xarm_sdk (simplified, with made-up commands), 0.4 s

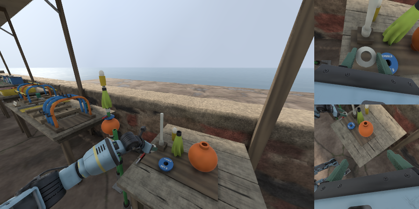R 523 -291 492, 36 46 -81, 86 -50 10, 110. L 683 286 103, 72 -20 -67, -27 -96 1, 54. Base. Head 24 20. Camera 209 38 584, 86 38 -34, 41 -91 0
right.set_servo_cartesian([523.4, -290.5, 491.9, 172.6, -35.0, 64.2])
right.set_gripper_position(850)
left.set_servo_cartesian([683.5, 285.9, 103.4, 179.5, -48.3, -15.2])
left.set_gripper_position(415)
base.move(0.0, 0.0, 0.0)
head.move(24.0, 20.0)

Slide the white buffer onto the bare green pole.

right.set_servo_cartesian([523.4, -290.5, 491.8, 172.6, -35.0, 64.2])
left.set_servo_cartesian([658.7, 321.3, 178.9, 179.2, -47.4, -7.3])
left.set_gripper_position(338)
base.move(0.0, 0.2, 0.0)
